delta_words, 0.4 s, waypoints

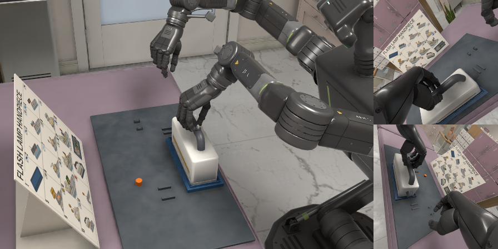R -30 768 1304, 0 100 0, -51 0 -86, 12, tips 15 28 124, 15 67 126, 6 43 74, -10 40 66, -21 39 60. L 43 802 1086, 2 100 -3, 98 -1 19, 14, tips 16 -31 124, 23 -61 125, 5 -59 125, -12 -57 121, -28 -56 109. Camera 950, 2 60 80, 100 -3 0

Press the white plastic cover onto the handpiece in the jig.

R right 0t500500500i500500500m500500500r500500500l500500500 L right 1 down 14 tipaway 0 close 14t502465484i496521491m500511495r500503499l500500500
